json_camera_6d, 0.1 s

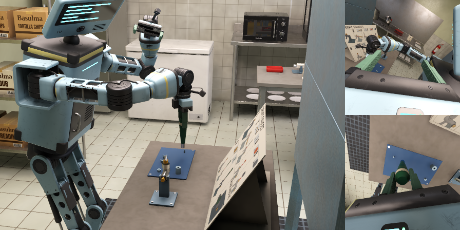R 45 37 1811, 1 94 34, 32 32 -89, 34. L -113 -370 1924, -1 46 -89, -97 -24 -11, 110. Base. Camera 823, 1 -94 -35
{"right": {"position": [0.045, 0.037, 1.811], "rotation": [0.946, -0.123, 0.300, 0.324, 0.321, -0.890], "gripper": 0.034}, "left": {"position": [-0.113, -0.370, 1.924], "rotation": [0.260, -0.858, -0.444, -0.966, -0.237, -0.108], "gripper": 0.110}, "base": [0.000, 0.000, 0.000]}

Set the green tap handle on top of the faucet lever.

{"right": {"position": [0.035, 0.032, 1.758], "rotation": [0.733, -0.239, 0.637, 0.681, 0.247, -0.690], "gripper": 0.000}, "left": {"position": [-0.113, -0.370, 1.923], "rotation": [0.259, -0.857, -0.445, -0.966, -0.236, -0.108], "gripper": 0.110}, "base": [0.000, 0.000, 0.000]}
